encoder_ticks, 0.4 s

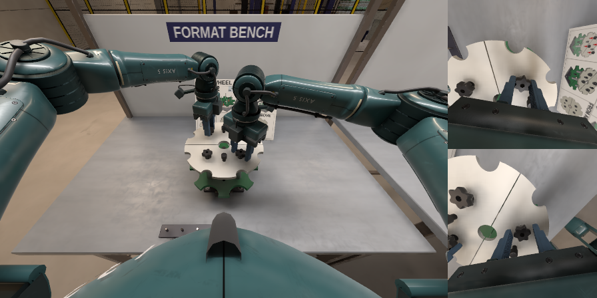R joints 90 24 -85 101 -89 95 120, 430 -53 209, 0 0 -100, -68 -73 0, 43. L joints 104 12 -108 69 -72 81 123, 546 52 209, 0 0 -100, 94 -33 0, 28. Torso joints 412. Base. Head 0 45. Camera 111 0 543, 71 0 -71, 0 -100 0
3073,2327,1084,3197,1036,3130,3410,43,3230,2189,819,2828,1232,2974,3449,28,412,0,0,2048,2048,2559

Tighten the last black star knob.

3068,2326,1091,3198,1034,3137,2808,43,3205,2198,866,2831,1192,3002,2888,0,412,0,0,2048,2048,2558
